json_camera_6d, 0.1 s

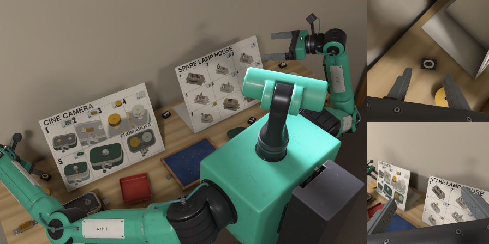R 307 -265 1399, -89 -3 45, 34 -71 61, 110. L -567 182 1510, 24 31 92, 89 30 -33, 54. Base. Camera 1298, -2 -69 -73
{"right": {"position": [0.307, -0.265, 1.399], "rotation": [-0.306, -0.699, -0.646, 0.335, -0.714, 0.614], "gripper": 0.110}, "left": {"position": [-0.567, 0.182, 1.510], "rotation": [0.377, -0.903, 0.205, 0.895, 0.298, -0.332], "gripper": 0.054}, "base": [0.000, 0.000, 0.000]}

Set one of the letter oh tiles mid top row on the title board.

{"right": {"position": [0.307, -0.265, 1.399], "rotation": [-0.305, -0.699, -0.647, 0.335, -0.715, 0.614], "gripper": 0.110}, "left": {"position": [-0.566, 0.193, 1.531], "rotation": [0.374, -0.892, 0.255, 0.907, 0.293, -0.303], "gripper": 0.054}, "base": [0.000, 0.000, -0.001]}
